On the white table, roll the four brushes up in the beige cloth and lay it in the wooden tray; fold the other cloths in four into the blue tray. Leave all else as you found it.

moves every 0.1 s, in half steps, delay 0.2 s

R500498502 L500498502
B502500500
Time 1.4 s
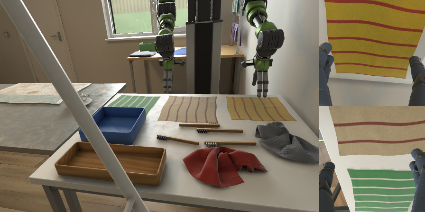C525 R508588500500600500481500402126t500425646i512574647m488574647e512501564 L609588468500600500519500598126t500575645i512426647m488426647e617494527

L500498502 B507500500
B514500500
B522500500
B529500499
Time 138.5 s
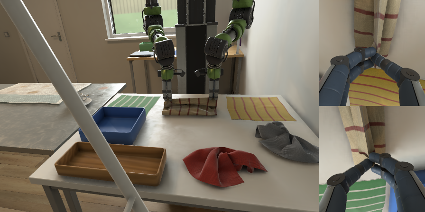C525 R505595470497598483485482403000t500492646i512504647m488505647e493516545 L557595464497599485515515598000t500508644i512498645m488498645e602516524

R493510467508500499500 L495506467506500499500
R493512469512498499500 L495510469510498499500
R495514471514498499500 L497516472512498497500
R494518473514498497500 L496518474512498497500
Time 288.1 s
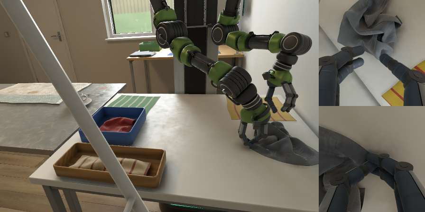C525 R571611395500600500403500524000t500501642i512501645m488502645e510523467 L608590418490584446461546580025t500522645i512479646m488479646e579530510

R436504514500488500500
R434504514500488500500
R432504514500486500500
R432504514502486500500
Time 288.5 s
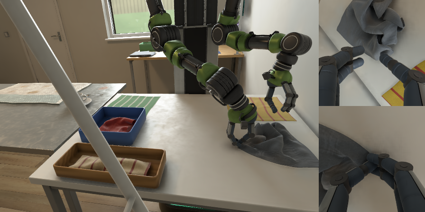C525 R561611397500600499401501517000t500501642i512501645m488501645e504527471 L608590418490584446461546580025t500522645i512479646m488479646e579530510

R432504514502484500500
R432504514500484502500
R434504514500484502500
R436504514500486502500
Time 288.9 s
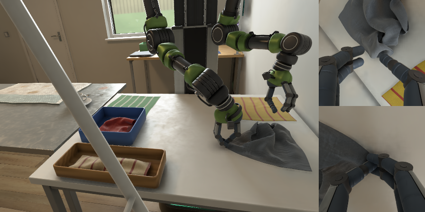C525 R550611398501600500400501508000t500501642i512501645m488501645e499529475 L608590418490584446461546580025t500522645i512479646m488479646e579530510

R438504514502486500500
R441504513502486500500
R443504513502486500500
R445504513500488502500
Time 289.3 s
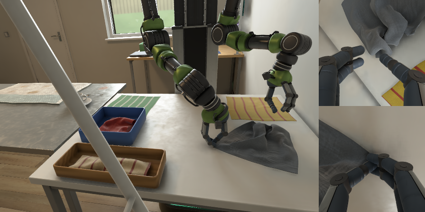C525 R540611400501600500400501500000t500501642i512500645m488501645e495531478 L608590418490584446461546580025t500522645i512479646m488479646e579530510

R449504511500488502500
R453504512500488502500
R455504510500490500500
R461504508500492500500
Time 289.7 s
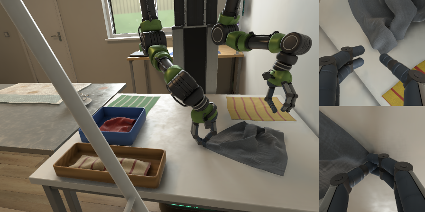C525 R532611401500600500400500492000t500501642i512500645m488501645e492532480 L608590418490584446461546580025t500522645i512479646m488479646e579530510

R467504509502492500500
R477504508
hold
hold
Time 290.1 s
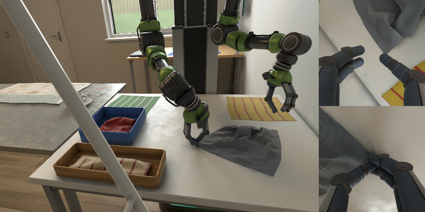C525 R526611402501600500401501488000t500501642i512500645m488501645e490532481 L608590418490584446461546580025t500522645i512479646m488479646e579530510

Ri500485492
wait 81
R500496504e500492502 L500492502e500492500
R500480504e500478502 L500476502e500476500
R500462502e500460502 L500458502e500460500
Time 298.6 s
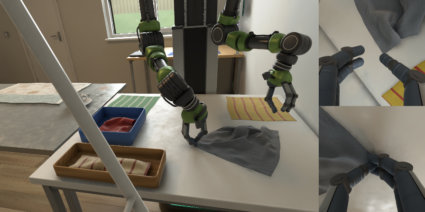C525 R526611402500600500401500487000t500501642i512501645m488501645e490532481 L608590418490584446461546580025t500522645i512479646m488479646e579530510

R500446502e500450502 L500446502e500450500
R500446502e500448500 L500446502e500446500
R500456502e500452500 L500456502e502454500
R500474502t500509495i500491496m500491496e500470498 Le502470500
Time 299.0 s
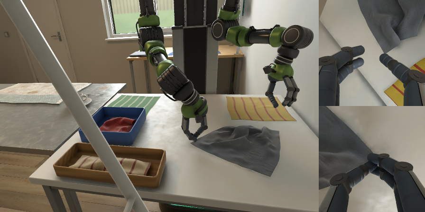C525 R526603403500600500401500487000t500501642i512501645m488501645e490524482 L608582418490584446461546580025t500522645i512479646m488479646e579523510

Rt500505497i500495498m500495498
Rt500500499i500499500m500499500
Rt500496501i500502501m500502501
hold
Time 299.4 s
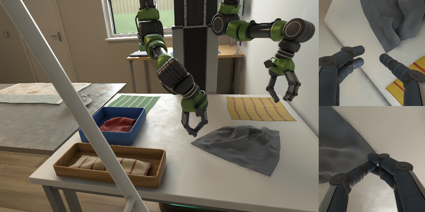C525 R526600403500600500401500487000t500498643i512502646m488503646e490521481 L608579418490584446461546580025t500522645i512479646m488479646e579519510

Rt500499500i500501500
Ri500501500m500501500
R502498504t500497500i500504500m500504500 L496500498502504498500t500508500i500492500m500492500
R509496507498498500500t500486502i500514501m500513501 L493504489505508494500
R515494511498496500500t500478502i500520501m500521501 L488508479507514491500
R523492514500492500500t500475501i500523501m500523501 L483510472507518489500i500497500
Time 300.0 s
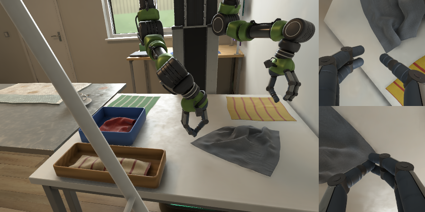C525 R526600403500600500401500487000t500496643i512504646m488505646e490521482 L607579417490584447462546580033t500526646i512476647m488476646e580519509

R527492517500492500500t500483500i500517500 L479514466509522487500
R531492517500490500500t500492500 L477516462509524485500
R532494519500490500500i500504500 L474518459512528483500
R534494521500490500500i500501500 L474520457514528483500
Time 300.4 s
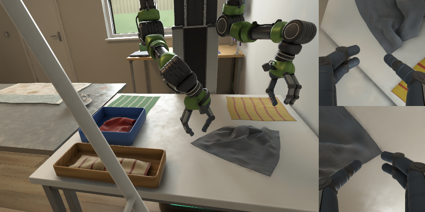C525 R530599405500600500401500483041t500470645i512528647m488528647e491521483 L604582412490587452474544586041t500530646i512471647m488471646e587521504

R536494523500488500500 L472522457514530483500
R538494524500488500500 L474524455514532481500
R538496524500488500500t500501501i500499500m500499500 L472526457516534483500
R538498524500488498500 L472526457516534483500
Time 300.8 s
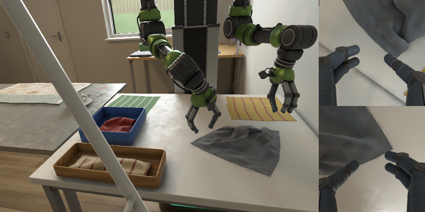C525 R536598408500600500403500477044t500469645i512530647m488530647e492521484 L600586405492592461494539592041t500530646i512471647m488471646e592523495

R538500524500488498500t500501500 L472526459517534488500
R538502524500488498500 L473528461517534488500
R536502521500490498500 L475528464517532490500
R536502521500490498500 L477528466515532489500
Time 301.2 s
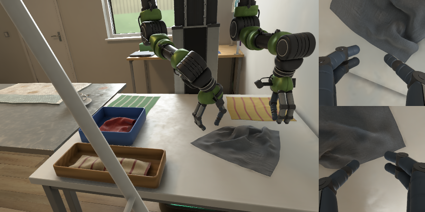C525 R542598412500600500405500470042t500470646i512529647m488529647e494521484 L595591398494596471516529594041t500530646i512471647m488471646e594524481

R532502519500490498500 L479526470515530489500
R530504519500490498500 L481524472513526491500
R527504517500492498500 L484522476511522491500
R523504516500494498500 L486518481511520493500
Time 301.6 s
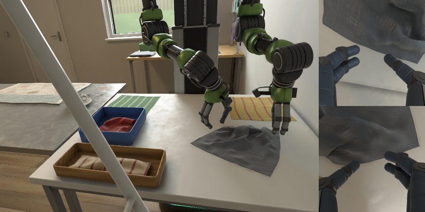C525 R549598415501600500407501464042t500470645i512529647m488529647e495521484 L592596392496598482535519592041t500530646i512471647m488471646e593523470

R517504512 L489514487507516495500
hold
R502500504500498500500
hold
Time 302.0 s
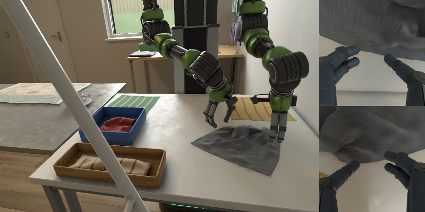C525 R552599417502600500408502461042t500470645i512529647m488529647e496521484 L590599388498599488546512588041t500530646i512471647m488471646e591522464

L500498502500500500500
hold
R500500502
R500504502 L500504502502500498500
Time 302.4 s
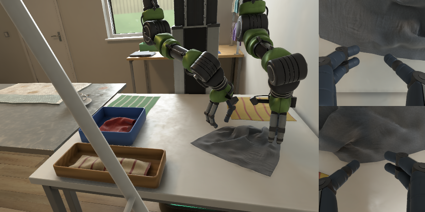C525 R553599417502600500408502460042t500470645i512529647m488529647e496521484 L589599388498599488547512588041t500530646i512471647m488471646e591522463

R500510502 L498510502504500498500
R500518502 L498518500508500499500
R500522502 L498522500510500499500
R500526502 L500526500510500497500
R500526502 L500526500510500497500
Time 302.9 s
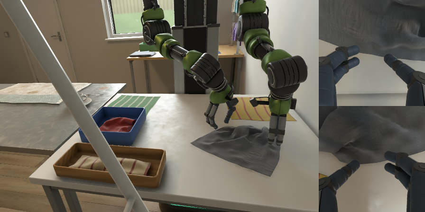C525 R553602417502600500408502460042t500470645i512529647m488529647e497520483 L589602388499600491547509588041t500530646i512471647m488471646e591521460

R500526500 L500528502512500497500
R500524502 L498524500510500497500
R498522502 L498522502510500497500
R498518502 L500516502
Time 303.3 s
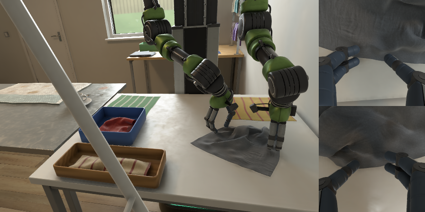C525 R553606417502600500408502460042t500470645i512529647m488529647e498520481 L589607388500600498547502588041t500530646i512471647m488471646e590519453

R498512502 L500510502504500498500
hold
R500500502
hold
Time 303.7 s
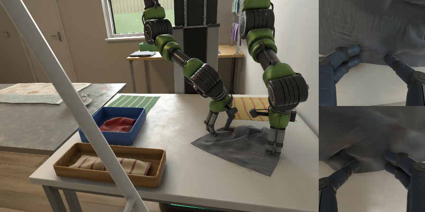C525 R553610417502600501408502460042t500470645i512529647m488529647e498520480 L590610388501600502547498588041t500530646i512471647m488471646e589517449

hold
R500500502
R500502502 L498502502
R500506502 L500506502
R500508502 L500508502
Rm500500499 L500508502
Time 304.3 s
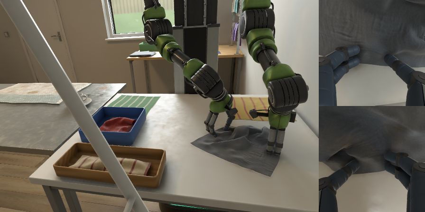C525 R553610417502600500408502460042t500470645i512529647m488529647e498519480 L589610388502600502547498588041t500530646i512471647m488471646e589517449

Lm500499501
R498506502502500498500 L500506504i500498501
hold
R500506502m500500501 Lm500497502
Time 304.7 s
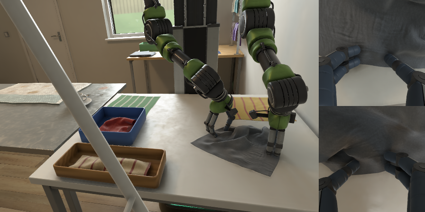C525 R553610417501600500408501460042t500470645i512529647m488529646e499519480 L589610388501600501547498588040t500530646i512473646m488473646e589517449

R500506504 Li500497501
Rt500505500i500496500m500496501 Lt500495500i500503501m500503501
Li500504501m500504501
Rt500505500i500495500 Lt500495500
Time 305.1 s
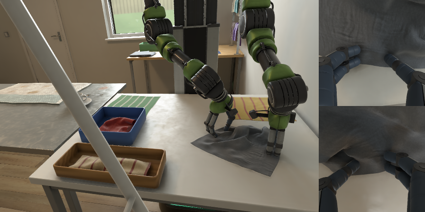C525 R553610417502600500408502461040t500471645i512528646m488528646e499519479 L589610388501600501547499588039t500529646i512473646m488473646e589517449

Rt500505500i500496500m500496500 L501504506t500495500i500505500m500504500
Rt500505500i500496500m500496500 Lt500495500i500505500m500505500
Rt500505500i500496500 Lt500495500i500505500
Rt500505500i500496501m500497501 L501506506t500495500i500504500m500504500
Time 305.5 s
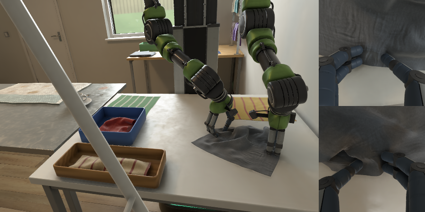C525 R553610417502600501408502461028t500478645i512523646m488524646e499519479 L589610388501600501547499588027t500522646i512478646m488478646e589517449

Rt500505500i500496501m500497501 Lt500495500i500504501m500504501
Rt500505500i500496501m500497501 Lt500495500i500504501
Rt500505500i500495500m500496500 Lt500495500i500504500m500504500
Rt500505500i500495500m500496500 Lt500495500i500505500m500504500
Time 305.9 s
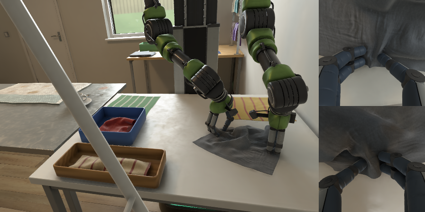C525 R553610417502600501408502460018t500484645i512518646m488520646e499519479 L589610388501600501547498588017t500517645i512483646m488483646e589517449

Rt500505500i500496500 Lt500495500i500505500m500504500
R500508504t500504500i500496500m500497501 Lt500495500
Rt500504500i500496500m500497501 Lt500496500i500504500m500503500
R498506504t500504501i500496501m500497501 Lt500496501i500504501m500503501
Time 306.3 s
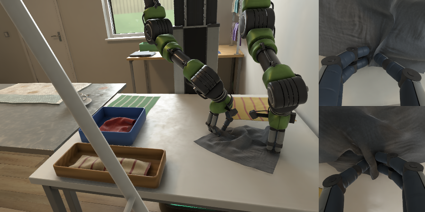C525 R553610417502600501408502460008t500490645i512513646m488515646e499519479 L589610388501600502547498588005t500510645i512488646m488487646e589517449

Rt500504501i500496501m500497501 Lt500496501m500503501
Rt500504500i500496500m500497500 Lt500496500i500504500m500504500
Rt500505500i500495500m500496500 Lt500500499i500506500m500505500
Rt500501500i500494500m500495500 Lt500500499m500506499
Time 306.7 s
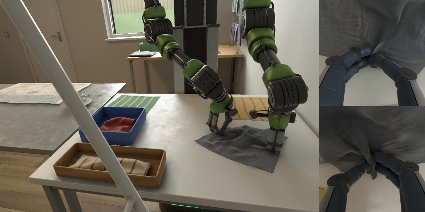C525 R553610417502600501408502460000t500494646i512509647m488511646e499519479 L589610388502600502547498588000t500507646i512491647m488489647e589517448

Ri500499499 L500506504i500506499
Ri500499499m500494500 Li500501500m500506500
Rm500494499
Rt500505498i500496499m500497499 Lt500494498i500504498m500504498
R497506506t500515492i500488495m500490495 Lt500484493i500512495m500510495
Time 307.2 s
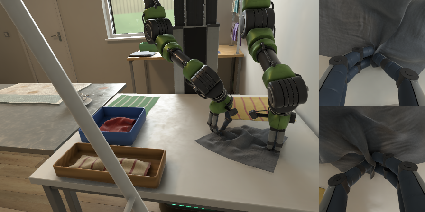C525 R553610417502600501408502460000t500493646i512509647m488508647e499519479 L589610388501600501547498588000t500510646i512494647m488493647e589517448

Rt500523486i500481491m500483491 Lt500476487i500519491m500517491
R498506504t500525484i500480489m500481490 Lt500474485i500521489m500520490
Rt500524485i500481490
hold
R500506504t500523486
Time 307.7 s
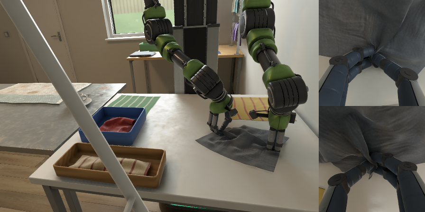C525 R553610417502600501408502460000t500496644i512507646m488507646e499519479 L589610388501600502547498588000t500508645i512495647m488495646e589517448

L501506506
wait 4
R498508504
hold
R498506504
hold
hold
hold
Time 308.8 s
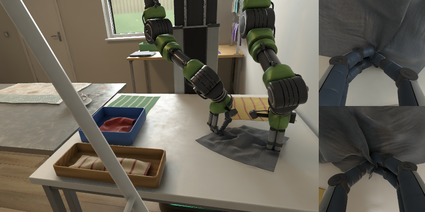C525 R553610417502600501408502460000t500496644i512507646m488507646e499519479 L589610388501600502547498588000t500508645i512495647m488495646e589517448

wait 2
R494496503498496502500 L499500506498498502500
R487484505496492502500 L497492506496498502500
R482472504494488503500 L495482506492498501500
R478462504494486503500 L493472505490498501500
R474458504493484505500 L491466507488498503500
R472456503491484505500 L491464507487498505500
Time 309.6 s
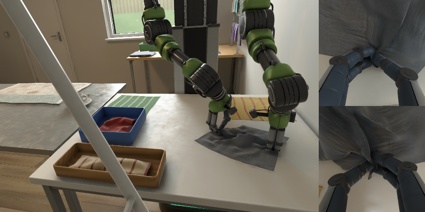C525 R551607417501600499410500456000t500496644i512507646m488507646e497520483 L589609388500600499546501589000t500507645i512495647m488495646e590519453

R468458501491482505500 L489464507486498505500
R466460501489480505500 L487462507486498505500
R464460499489478507500 L483460506484496504500
R462460498487478507500 L479458506484494504500
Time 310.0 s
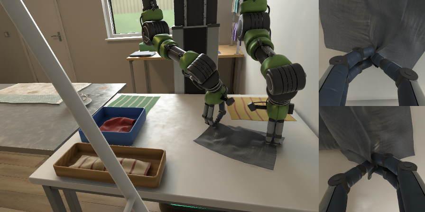C525 R546600417499600494415495447000t500496644i512507646m488507646e494522487 L587603389498600491545509589000t500507645i512495647m488495646e591521461

R460458496487478507500 L475456506484492504500
R458460496487478507500 L473454506484492504500
R456460494487476509500 L469454505484492504500
R454462494487476509500 L467456507484492504500
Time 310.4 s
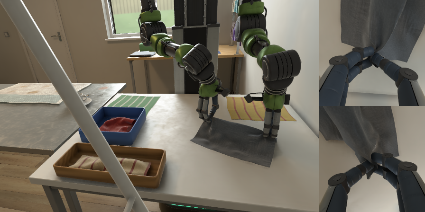C525 R540593416496599486423488437000t500496644i512507646m488507646e492523491 L584595389496598481541519589000t500507645i512495647m488495646e591523469

R453462492485476509500 L463456507483492506500
R451464491485476509500 L461456508483492506500
R449466491485474509500 L459458508481492506500
R449468491485474509500 L457462508481492506500
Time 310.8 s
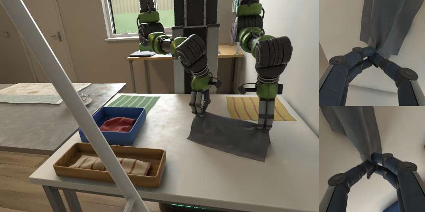C525 R532587415494597477433479428000t500496644i512507646m488507646e489523495 L578588390494596472536529589000t500507645i512495647m488495646e592523475

R447470491487476509500 L457468508483492506500
R445474491487476511500 L457470508487492507500
R445474489487478513500 L455472508489492505500
R443476487487478513500 L455474508491492505500
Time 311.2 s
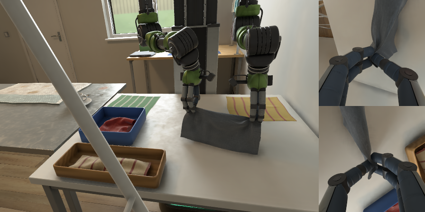C525 R523581413494595469446470421000t500496644i512507646m488507646e488524498 L571581391493592462530539587000t500507645i512495647m488495646e593524480

R443478487489478515500 L453476508491492505500
R443480487489478515500 L453478508491492507500
R445480487489480513500 L453480508491494507500
R445482487489482513500 L455484508493494505500
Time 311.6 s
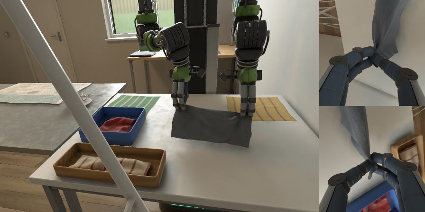C525 R513577410492592461460461417000t500496644i512507646m488507646e486524501 L563577392492590456525544586000t500507645i512495647m488495646e593524482

R447484487489484511500 L455486508493494505500
R449486487491484511500 L457488508494494503500
R451488487491484509500 L461488508494494503500
R455490488493486509500 L463490509496496504500
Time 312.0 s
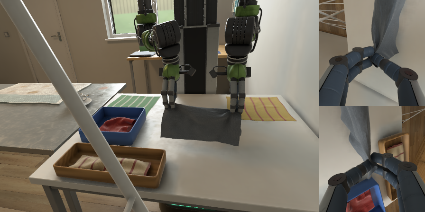C525 R504574407490588454472453416000t500496644i512506646m488507646e486524503 L555574392491587452520549585000t500507645i512495647m488495646e593524482

R461492488493488509500 L467492507496496504500
R467492491493490507500 L471494505496498504500
R478494494 L482496504
R490496499498496502500
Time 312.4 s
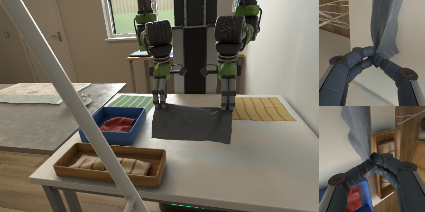C525 R496573405490586449482448416000t500496644i512506646m488507646e485524503 L549573393491586449516551584000t500507645i512495647m488495646e593524482

hold
hold
hold
hold
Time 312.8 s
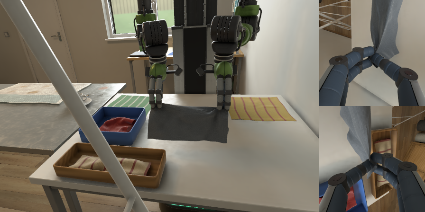C525 R494572404490585448484447417000t500496644i512506646m488507646e485524504 L547573394490585449516552584000t500507645i512495647m488495646e593524482

hold
hold
hold
hold
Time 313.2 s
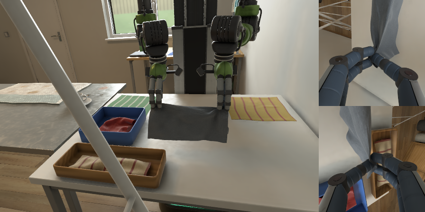C525 R494572404490585448484447417000t500496644i512506646m488507646e485524504 L547573394490585449516552584000t500507645i512495647m488495646e593524482

hold
hold
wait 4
R500508504 L502506504
R500518504 L501516506500498500500
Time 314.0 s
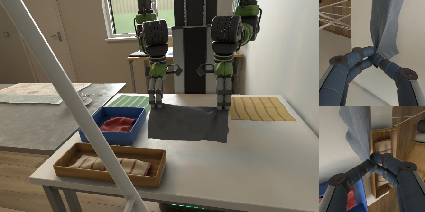C525 R494572404490585448484447417000t500496644i512506646m488507646e485524504 L547573394490585449516552584000t500507645i512495647m488495646e593524482

R499526508 L503526508
R499530510 L503530510
R499532514502500500500 L503532514
R500530518 L504530518
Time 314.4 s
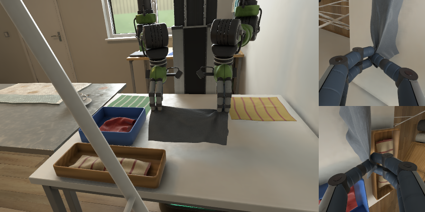C525 R494576405490585448484447417000t500496644i512506646m488507646e485524505 L547576394491585449515552584000t500507645i512495647m488495646e593524483

R500526520 L506526523502500500500
R502522524502500498500 L506522527
R503518532 L507516533502500500500
R504514541502500498500 L506514541502500498500
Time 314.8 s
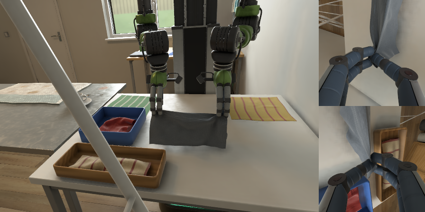C525 R494581408490585449484448416000t500496644i512506646m488507646e485524507 L548581398490586449515552584000t500507645i512495647m488495646e595524485

R505512549504500500500 L510512547504500498500
R507510553 L509512553
R507512555504500500500 L511512555504500500500
R507514555 L509514553504500500500
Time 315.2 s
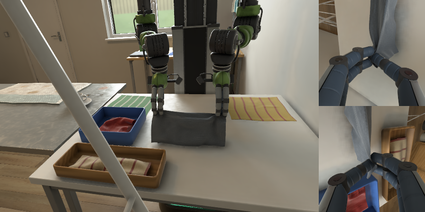C525 R495584415490586451484450415000t500496644i512506646m488507646e484523513 L549584405491587451516550585000t500507645i512495647m488495646e598523490

R505520551504500498500 L509520549
R505524549 L510524547504500498500
R506528545504500498500 L510528545
R506530547 L510530545504500498500
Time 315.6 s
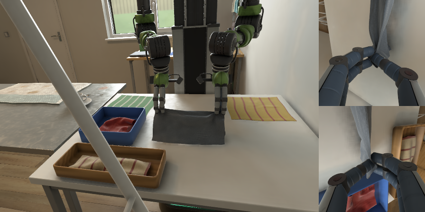C525 R496587423490587452484451414000t500496644i512506646m488507646e482523519 L550587413491588453516548586000t500507645i512495647m488495646e602523495

R504532543504500498500 L508534543
R504534543 L508534543504500500500
R504536541 L508536541504500500500
R504536541504500500500 L508536539504500498500
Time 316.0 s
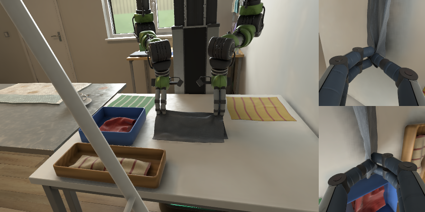C525 R497592431491589454483453413000t500496644i512507646m488507646e481522524 L551592421491589454516546587000t500507645i512495647m488495646e605522499

R504534541 L508534539
R504532539504500498500 L508532539504500498500
R507530537504500498500 L509530537
R505528535506500499500 L509530535506500499500
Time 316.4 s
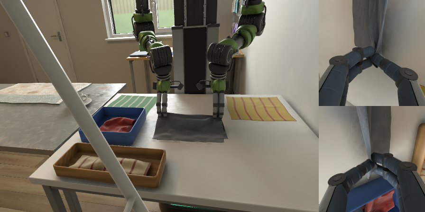C525 R498599437491589456483455412000t500496644i512507646m488507646e479521528 L552598427492590456516545588000t500507645i512495647m488495646e608521501

R505526533506500499500 L509528533506500499500
R503526530506500499500 L507526529508500499500
R503524528506500499500 L508522527
R504522526506498499500 L508520525506500499500
